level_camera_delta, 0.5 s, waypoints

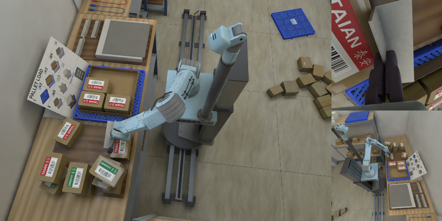R -291 1279 374, -41 91 5, -91 -41 4, 2. Base. Camera 1391, 0 92 39, 100 0 0

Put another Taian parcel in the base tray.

R548500500500507500498
